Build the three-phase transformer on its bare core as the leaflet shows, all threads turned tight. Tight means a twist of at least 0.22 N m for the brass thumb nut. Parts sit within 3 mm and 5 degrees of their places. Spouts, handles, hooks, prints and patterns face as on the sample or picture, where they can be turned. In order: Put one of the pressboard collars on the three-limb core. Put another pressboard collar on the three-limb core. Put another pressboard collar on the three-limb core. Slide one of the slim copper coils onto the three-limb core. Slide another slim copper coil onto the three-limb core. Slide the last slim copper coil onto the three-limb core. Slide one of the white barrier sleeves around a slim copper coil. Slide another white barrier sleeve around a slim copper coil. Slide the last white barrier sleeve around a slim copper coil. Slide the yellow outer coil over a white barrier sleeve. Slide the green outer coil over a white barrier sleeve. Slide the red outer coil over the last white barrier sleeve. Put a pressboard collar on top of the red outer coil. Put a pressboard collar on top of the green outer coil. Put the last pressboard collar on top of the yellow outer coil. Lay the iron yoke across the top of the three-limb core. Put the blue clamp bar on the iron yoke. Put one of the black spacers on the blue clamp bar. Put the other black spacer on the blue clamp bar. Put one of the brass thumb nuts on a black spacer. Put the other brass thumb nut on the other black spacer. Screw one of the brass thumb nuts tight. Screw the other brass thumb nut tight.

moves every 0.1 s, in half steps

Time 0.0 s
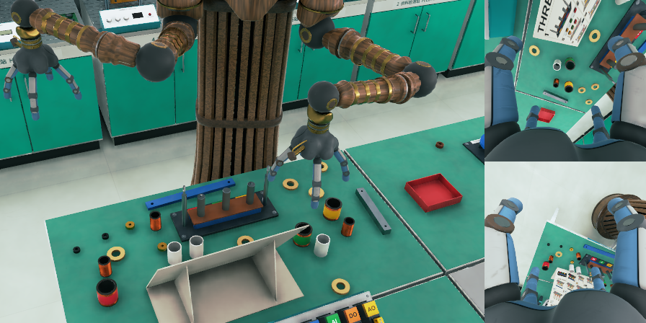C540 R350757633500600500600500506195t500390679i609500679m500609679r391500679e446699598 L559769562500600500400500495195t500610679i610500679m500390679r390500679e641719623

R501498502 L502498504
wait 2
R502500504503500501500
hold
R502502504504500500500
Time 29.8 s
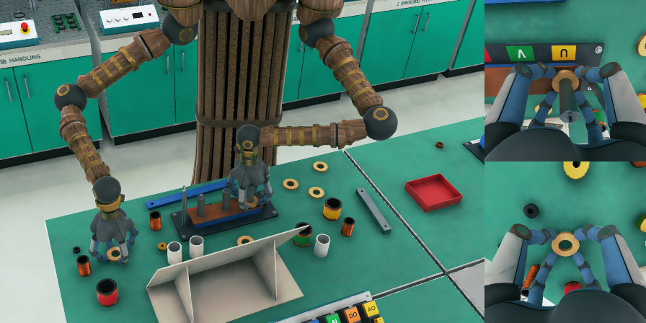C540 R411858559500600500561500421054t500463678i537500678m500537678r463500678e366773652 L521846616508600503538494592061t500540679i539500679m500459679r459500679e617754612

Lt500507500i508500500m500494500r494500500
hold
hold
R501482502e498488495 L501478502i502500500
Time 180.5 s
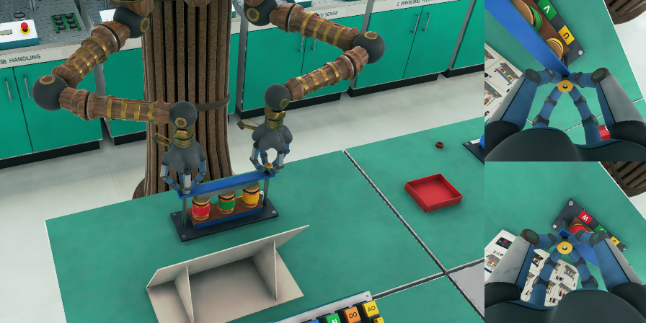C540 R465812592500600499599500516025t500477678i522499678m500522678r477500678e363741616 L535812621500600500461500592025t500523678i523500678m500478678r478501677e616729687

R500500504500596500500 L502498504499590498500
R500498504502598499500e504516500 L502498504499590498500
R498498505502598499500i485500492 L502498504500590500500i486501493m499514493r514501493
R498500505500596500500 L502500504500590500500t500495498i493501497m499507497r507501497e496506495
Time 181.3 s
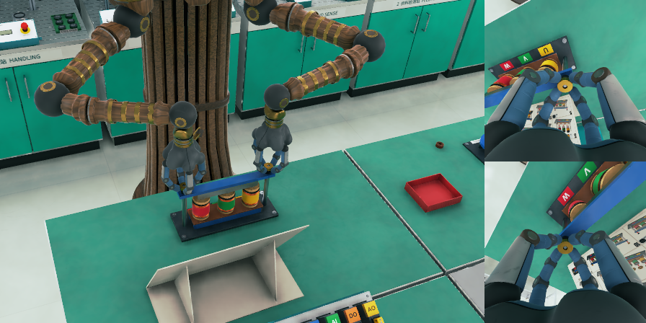C540 R465812592500600499527499404025t500477677i522500678m501522678r478500678e364748617 L535812621500600500569500573029t500524678i525499678m500475679r476500678e616727687

R500498504502596499500 Lt500503499i503501499m500497499r497500499
R501498506500596500500 Lt500507500i509501500m500491500r491500500
R501498506500596500500e507522501 Lt500507501i508501501m500490501r492500501
R501498506500596500500 L499498503m500494501r494500501
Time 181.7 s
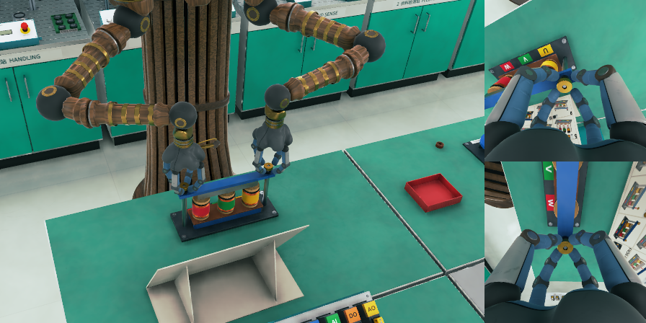C540 R465812592500600500456500410025t500478677i523500678m501523678r478501678e364752617 L535812621500600500569500573043t500531678i532500678m500468678r469500678e616728687

R500498504500596500500e507520501 Lt500503501r497500501
R500498504500598500500t500506497i489499495m499489495r511499495
R501498506500598500500t500502499i497500499m500497499r503500499e512524501
R500498504500590500500t500499500i500501500m500501500r499500500
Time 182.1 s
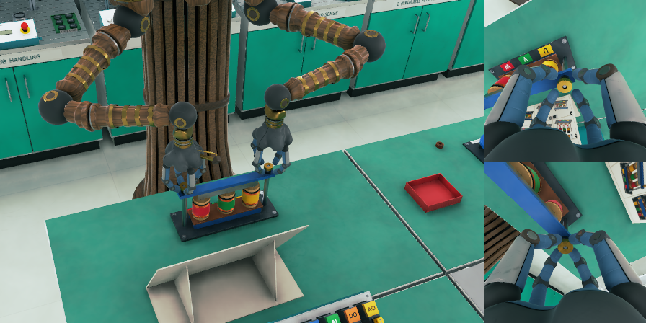C540 R465812592500600500407500463026t500477678i524500678m501523678r478501678e365756618 L535812621500600500569500573048t500534679i533500679m500466679r467500679e616727687

R500498504500556500500t500499500i501500500m500501500r499500500
Rt500498499i501500499m499502499r498500499
Rt500498499i502500499m499502499r497500499
R502500504500500500500t500494500i506501499m499507500r493500500
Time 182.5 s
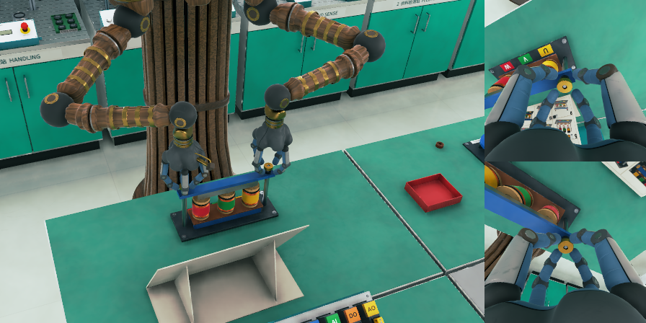C540 R465812593500600500401500487031t500475677i526500678m501525677r476501677e365759618 L535812621500600500569500573048t500534679i533500679m500466679r467500679e616728687

Rt500493501i509500500m499508501r492499501
Rt500494502i507500501r493499502
R498498501500474500500e500486496 L499498503500474500500
R498498501500436500500t500498501i501500501 L499498503500436500500
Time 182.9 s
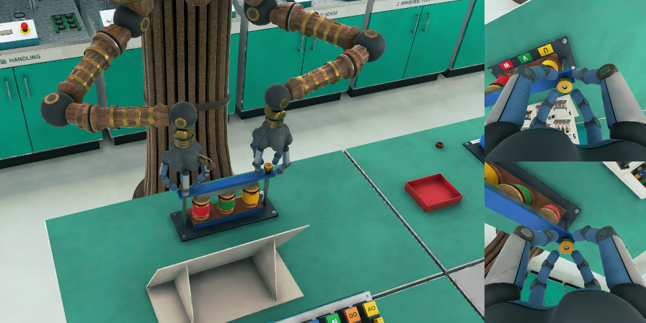C540 R465812593500600500402500479046t500467679i534500678m500533678r468500679e365758618 L535812621500600500563500578048t500534679i533500679m500466679r467500679e616728687

R499498503500414500500t500499500r499500500e498476495 L499498503500414500500
R499498503500406500500m500501501r499500500 L501498502500406500500
R501496502500406500500 L501500502500404500500
R501498502500406500500e500482496 L501500502500406500500
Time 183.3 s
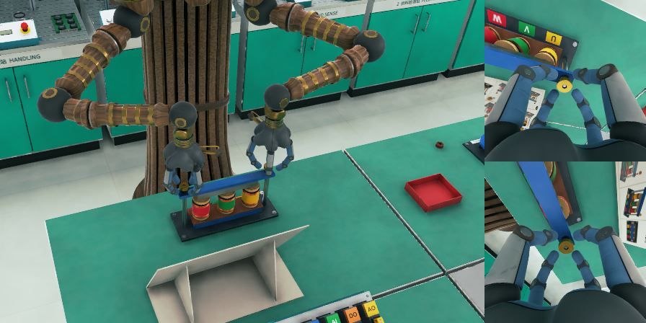C540 R465812593500600500437500422048t500466679i534500679m500534679r467500679e364753617 L535812621500600500499500600048t500534679i533500679m500466679r467500679e616728687

R501500502500406500500 L499498503500406500500
R499498503500406500500e498480496 L499498503501406502500e501514497
R499498503500406500500 L499498503501406502500
R499498503500406500500 L501498502500404500500
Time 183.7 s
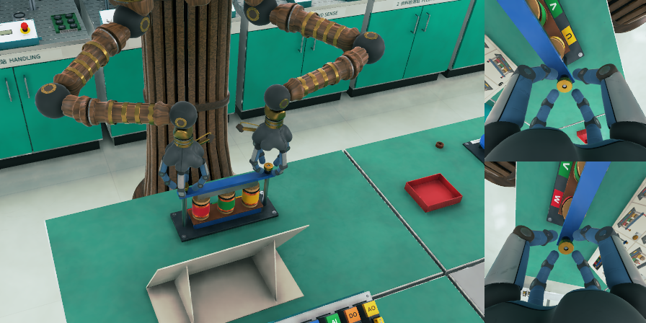C540 R465812593500600500504500400048t500466679i534500679m500534679r466500679e364749617 L535812622500600500434500575048t500534679i533500679m500466679r467500679e616729687

R501498502500406500500e505486496 L500498500500404500500
R501498502500406500500 L498498501500406500500e498512496
R499498503500406500500e505482496 L499498503500406500500
R499498503500406500500 L500500504500406500500
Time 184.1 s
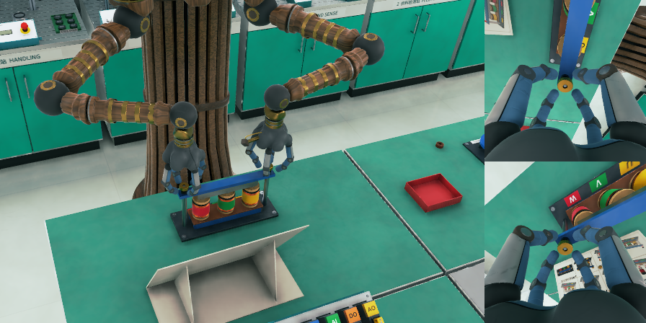C540 R465812593500600500568500427048t500466679i534500679m500534679r466500679e363745616 L535812621500600500401500512048t500534679i533500679m500466679r467500679e616730687

R498498501500406500500 L502500504500406500500e500510500
R499500503500406500500e503486497 L501500502500406500500
R501498502500406500500 L500498500500406500500
R501498502500406500500 L499498503500406500500e497514497
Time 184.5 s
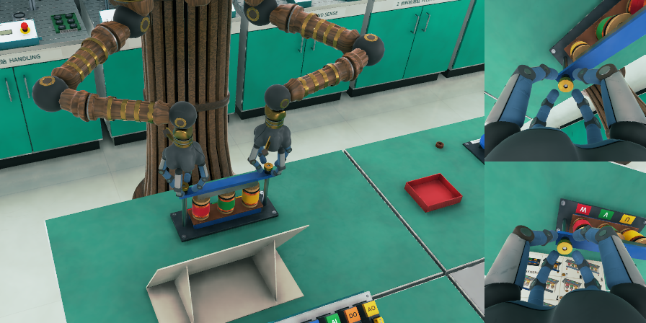C540 R465812593500600500600500490048t500466679i534500679m500534679r466500679e363742616 L535812621500600500417500444048t500534679i533500679m500466679r467500679e616731687

R499498503500406500500 L499500503500406500500
R499498503500406500500 L499498503499404498500
R499500503500406500500 L499500503499404498500
R501498502498406501500e507490495 L499498503500406500500
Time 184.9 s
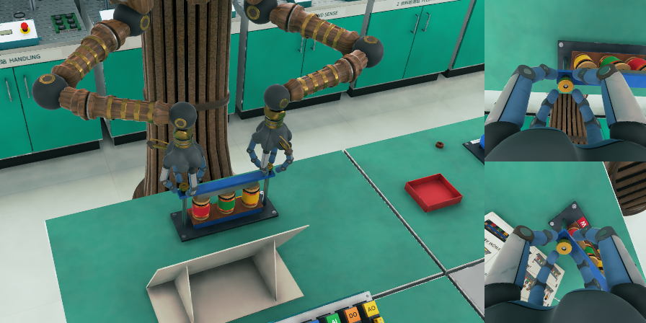C540 R465812593500600500582500558048t500466679i534500679m500534679r466500679e363740616 L535812621500600500475500403048t500534679i533500679m500466679r467500679e616733687

R501498502498406501500 L501498502500406500500
R501498502500406500500e503486497 L501498502500406500500
R499496503500406500500 L499498503500406500500
R499498503500406500500 L499498503500406500500
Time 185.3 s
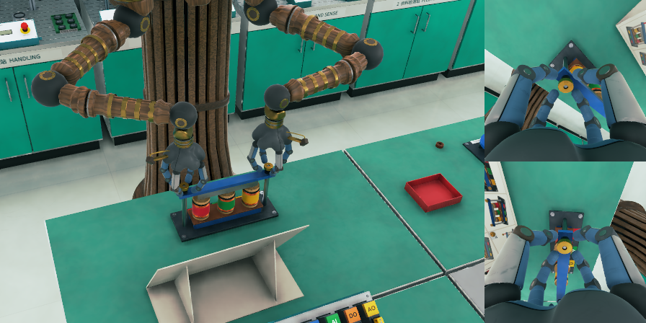C540 R465812593500600500523500597048t500466679i534500679m500534679r466500679e363737615 L535812621500600500545500411048t500534679i533500679m500466679r467500679e616736687

R501498502500406500500e505496498 L501498502500406500500
R501498502500406500500 L501500502500406500500
R499498503500406500500e505494498 L501500502500404500500
R499500503500406500500t500501500i499500500m500498500r501500500 L499500503500404500500t500499500i499500500r501500500
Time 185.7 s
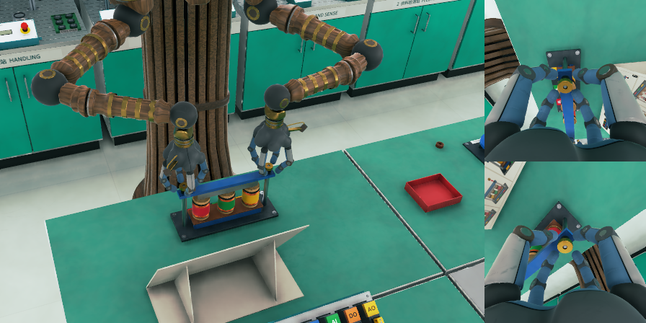C540 R465812593500600500462500592048t500466679i534500679m500534679r466500679e363736615 L535812621500600500589500454048t500534679i533500679m500466679r467500679e616737688

R499498503499406498500t500507500i493500500m500492500r507500500e504494498 L499498503500406500500t500493500i494500500m500506500r506500500
R499498503499406498500t500512500i488500500m500487500r512500500 L499498503500406500500t500488500i489500500m500511500r512500500
R499498503500424500500t500511500i488500500m500492500r512500500e505496498 L499498503500424500500t500489500i488500500m500512500r512500500
R501498502500462500500t500504498i494500497m500493497r506500497 L499498503500462500500t500498499i496500499m500504499r504500499
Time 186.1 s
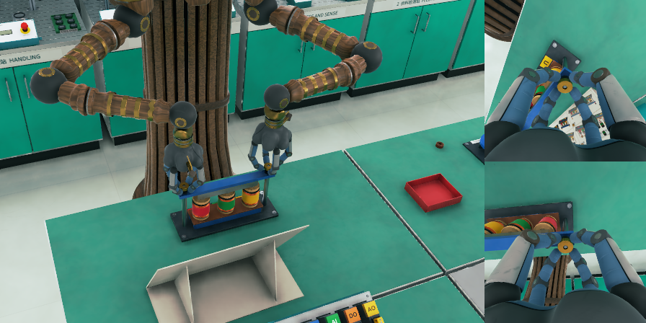C540 R465812592500600500409500541029t500476680i526500680m500524680r476500679e363734615 L535812621500600500596500528029t500523679i525500679m500474679r475500679e616739688

Rt500506496i490499494m500489494r509500495 L501498502500490500500t500495497i492500496m500509496r508500496
Rt500509494i486499491m500485491r513500492 Lt500490495i487500492m500514492r514500492
Rt500507496i489499494m500489494r509500495 Lt500489495i484500491m500517491r517500491
R502496504500500500500i490499495m500490495 Lt500492496i487500493m500514493r513500493
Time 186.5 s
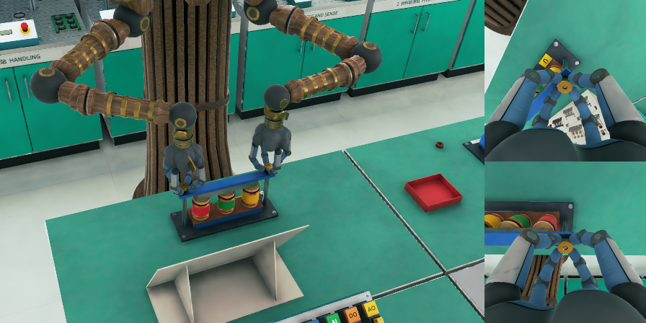C540 R465812592500600500407500537026t500477678i524501678m500522678r478500677e363734615 L535812621500600500595500532026t500522678i523500678m500476678r477500678e616739688

Rr508500496 Lt500494497i490500495m499511495r510500495
Rt500507497i489498495r509500496
Rt500509496i487498494m500488494r510500495
Rt500510495i485498493m500486493r512500494
Ri484498492m500485492r513500493
hold
R500496504500504500500 L501494502500504500500
R500496504500536500500 L501494502500536500500e499504498
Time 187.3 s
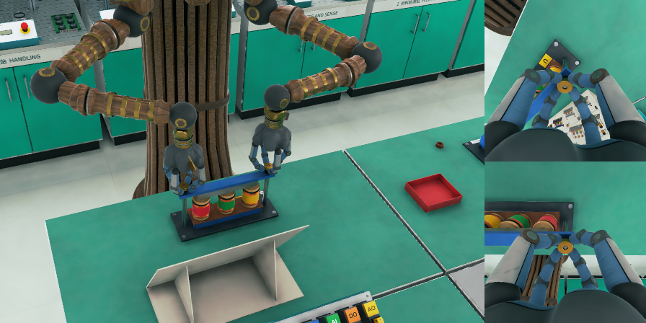C540 R465812592500600500408500538026t500477678i524500678m500522678r478500677e363734615 L535812621500600500595500531026t500522678i523500678m500476678r477500678e616739688

R502496504500572500500e507502497 L501496502500574500500i489499494m500512493r511500494
R501496502500590500500 L500496504500592500500t500492495i487500493m500514492r513500493
R499496503500596500500 L500496504500594500500t500491495i485500492m500516491r515500492
R499496503500596500500e502508499 L500496504498594501500r516500492
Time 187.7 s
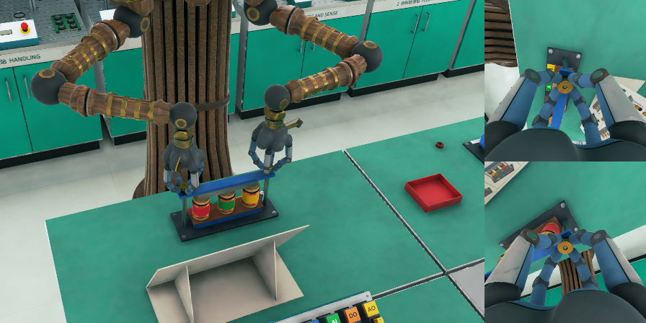C540 R465812592500600500447500585026t500477678i524500678m500522678r478500677e363736615 L535812621500600500595500469025t500521677i522500677m500476678r477500678e616738687

R499496503500594500500 L500494504498594501500
R500496504500594500500 L500494504500596500500
R499496503500594500500t500511494m501486493r512499493e504508498 L500496504499596498500
R499496503500594500500 L500494504499594498500
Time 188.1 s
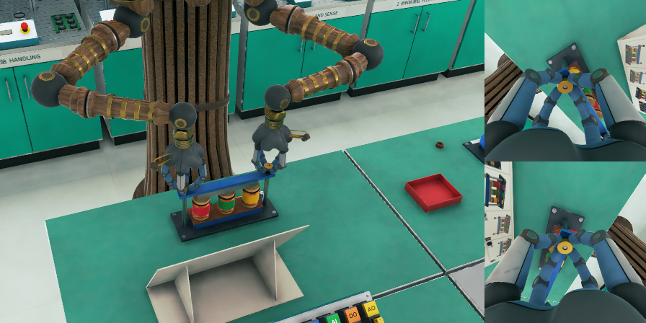C540 R465812592500600500516500599026t500476678i523500678m500522678r478500677e363737616 L535812621500600500551500414025t500522678i522500677m500476678r477500678e616736687

R500496504500594500500 L500494504500594500500
R500496504500594500500e508510499 L502496504500596500500
R500496504500594500500 L502494505500596500500e496496495
R498496505500594500500e504508498 L501496506499594498500
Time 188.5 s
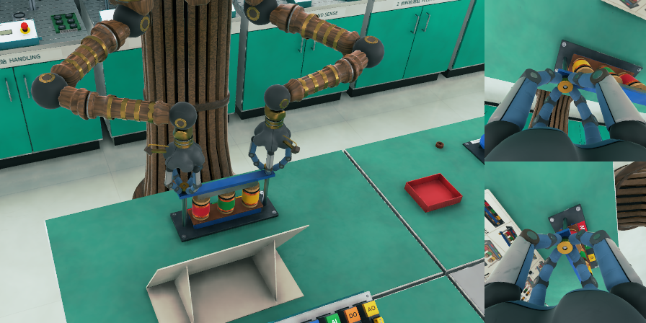C540 R465812592500600500571500571026t500476678i523500678m500522678r478499677e363740616 L535812621500600500491500400025t500522678i522500677m500477678r477501678e616733687

R498496505501594502500 L500494504500594500500t500490495i486499493r517498491
R500496504501594502500 L502496504500594500500
R500496504500594500500i487497493m503486493r514500493e506516499 L502496505500594500500
R498496505500594500500 L502494505499596498500
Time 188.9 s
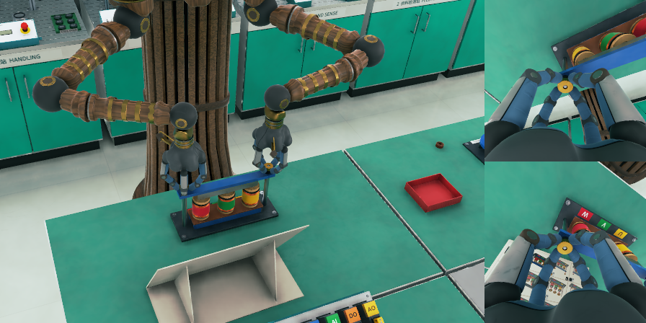C540 R465812592500600500600500498026t500477678i523500678m499522678r477499677e363742616 L535812621499600500422500438025t500522678i522501678m500477677r477500678e616732687

R498496505500594500500e506514499 L502496504499596498500t500489494m500514493r516498491
R498496505500594500500 L502496504499594498500
R499496507500594500500e506512499 L502494505500594500500e500502496
R501496506500596500500 L504494505500596500500
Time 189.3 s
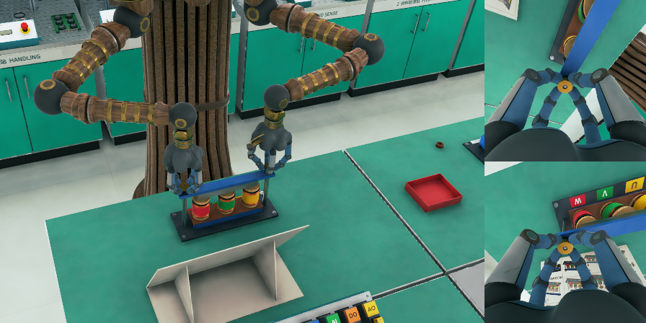C540 R465812592500600499574500433026t500477677i523500678m500522678r477500677e363745616 L535812621500600500400500505025t500522678i523501678m501477678r478500678e616731687

R501496506500594500500e506514499 L503496503500596500500
R501496506502594499500 L503496503499594498500
R501496506502594499500e506514499 L503494503499594498500
R501496506500594500500m501485492r513498494 L503494503499594498500
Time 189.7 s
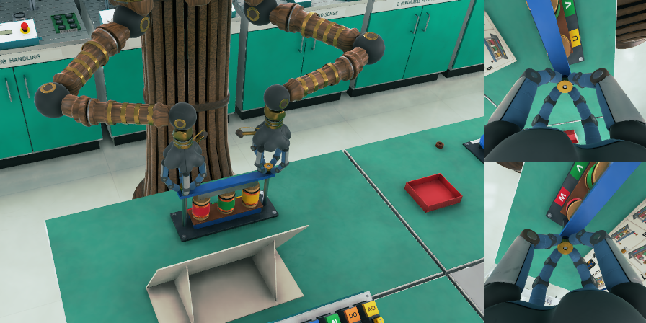C540 R465812592500600500512500401026t500477677i523500678m500522678r478500677e363748617 L535812621500600500428500570025t500522678i523501678m501477678r478500678e616729687

R501496506500594500500 L503496503500594500500
R501496506500594500500e507520501 L503496503500594500500m498514493r515500492
R502496505500594500500i485497492 L503494503499596498500
R502496505500594500500e509520500 L502496504499596498500e496502495
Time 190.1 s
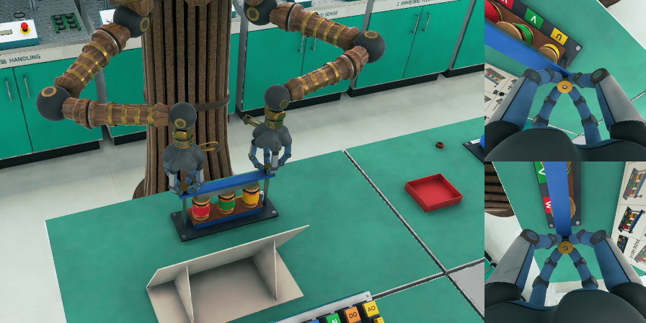C540 R465812592500600500444500417026t500477677i524500678m501522678r478500677e364752617 L535812621500600500492500600025t500522678i523500678m501477678r478500678e616728687

R502496505500594500500t500508496i488498494m500489494r509498495 L501496502500594500500t500492496i488499494m498511494r511500494
R502496505500594500500t500503498i496499498m500496498r503500498e509520500 L503494501500594500500t500498499i496500498m500504498r504500498
R502496505500592500500t500499500i501500500m500501500r499500500 L501496502499594498500t500501500i501500500m501500500r499500500
R502496504499566498500t500499500i501500500m500501500r499500500 L501496502499566498500t500501500i501500500m500499500r499500500
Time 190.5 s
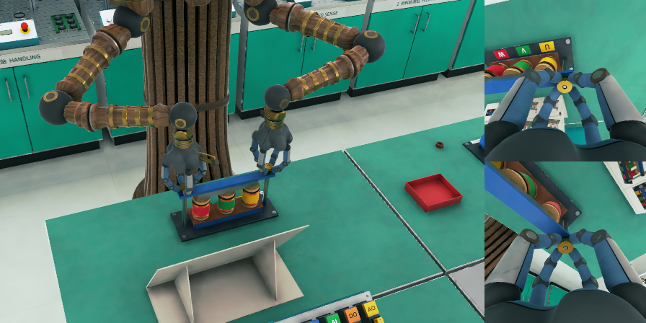C540 R465812592500600500403500474028t500476678i525500678m501524679r477501678e365757618 L535812621500600500559500581028t500523678i524500678m501475678r477500678e616728687

R502498504500528500500t500498500i501500500m500501500r498500500 L501496502500528500500t500502500i502500500m500499500r499500500
Rt500498500i502500500m500502500r498499500 Lt500502499i502501499m500498499r498500499
Rt500494500i505500500m499507500r493499500 Lt500506500i505501500m500495500r494500500
Rt500493501i507500500m499510500r492500501 Lt500508501i507500500m500493500r491500501
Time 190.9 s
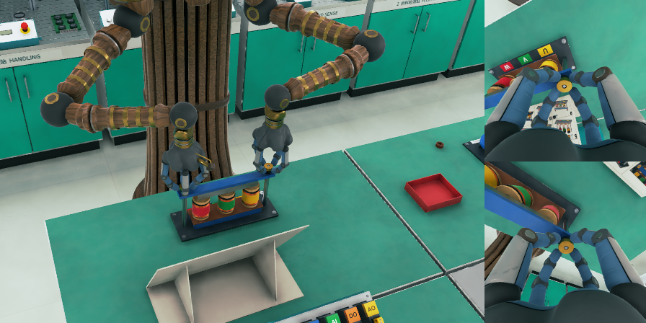C540 R465812593500600500401500486035t500472678i528500679m501527679r474500678e365758618 L536812621500600500569500572034t500526678i527501678m501473678r474500678e616727687

Rm499507500r493500501 Lt500507501
Rr495500501 Li504500500m499496500
Rt500498500 L497500503t500502500r498500500
hold
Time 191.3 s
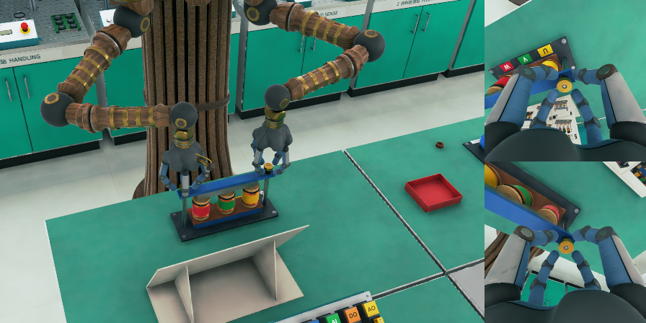C540 R465812593500600500401500486047t500467679i534500679m500534679r467500679e365758618 L535812621500600500569500573046t500533679i533500678m500467678r467500679e616727687

L499500503
hold
hold
R499498503499460498500e497484497 L499498503500460500500
R499498503499420498500 L499498503500420500500
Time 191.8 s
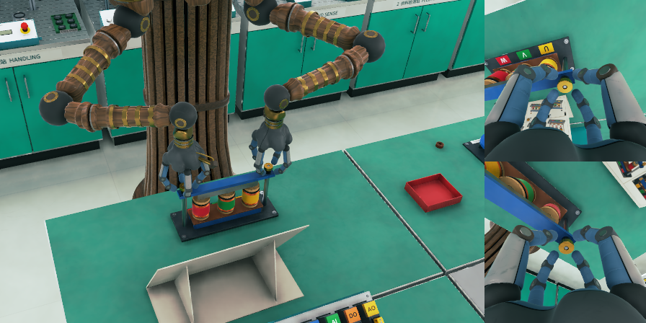C540 R465812593500600500406500466048t500466679i534500679m500534679r466500679e365757618 L535812621500600500552500585048t500534679i533500678m500466679r466500679e616728686

R499496503500406500500 L499498503500406500500
R501498502500406500500e504480494 L501498502500406500500
R500498500500406500500 L501500502500406500500e499514498
R499498503500406500500 L501500502500406500500
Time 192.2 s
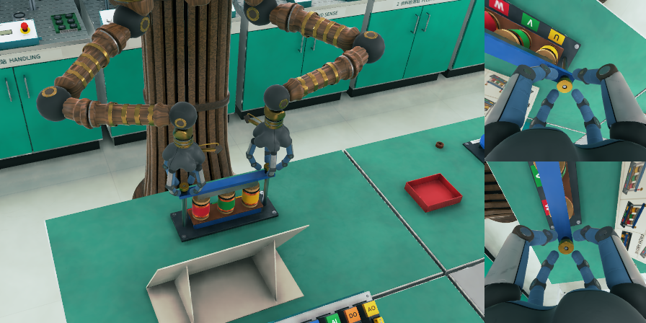C540 R465812593500600500451500413048t500466679i534500679m500534679r466500679e364752617 L535812622500600500484500599048t500534679i533500678m500466679r466500679e616729686

R499498503500406500500e500480496 L499498503498404501500
R499498503500406500500 L498496501498404501500
R501498502500406500500 L499498503500406500500
R501498502500406500500e505486496 L501498502500406500500
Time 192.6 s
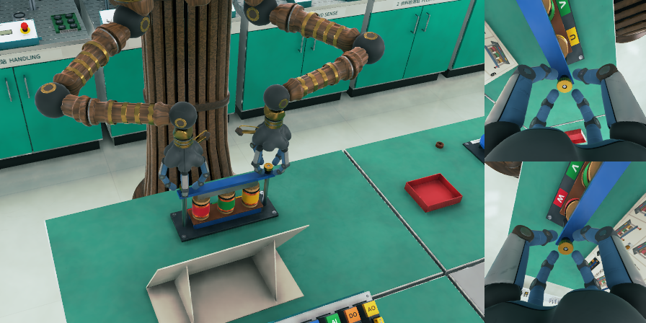C540 R465812593500600500521500402048t500466679i534500679m500534679r466500679e363749617 L535812622500600500422500563048t500534679i533500678m500466679r466500679e616729687

R499498503500406500500 L500498500500406500500
R499498503500406500500e503482497 L501498502500406500500e500516496
R501498502500406500500 L499498503500406500500
R501498502500406500500 L499500503498406501500
